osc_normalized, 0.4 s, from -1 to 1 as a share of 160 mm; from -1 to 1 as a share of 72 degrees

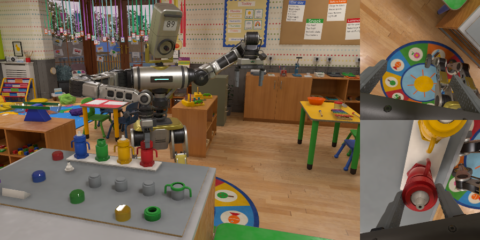R 379 -113 125, 0 0 -100, -100 -1 0, 54. L 337 386 371, 0 0 -100, 0 -100 0, 110. Base. Camera 1593 -222 571, -94 20 -27, 21 98 0

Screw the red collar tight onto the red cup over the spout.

[-0.006, 0.000, -0.007, 0.000, 0.000, 0.000, -0.20, 0.000, 0.000, 0.000, 0.000, 0.000, 0.000, -1.00, 0.000, 0.000, 0.000]
